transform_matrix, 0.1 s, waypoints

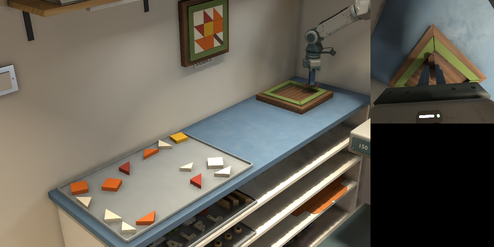R -154 -507 78, 1 1 -100, 70 71 1, 15. Base. Camera 1690 617 918, -60 -66 -44, -72 69 -5
matrix: -0.714 0.700 0.008 -0.154 0.700 0.714 0.006 -0.507 -0.002 0.010 -1.000 0.078; gripper: 0.015
base: 0.000 0.000 0.000

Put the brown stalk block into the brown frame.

matrix: -0.714 0.700 0.007 -0.150 0.700 0.714 0.006 -0.502 -0.001 0.009 -1.000 0.068; gripper: 0.011
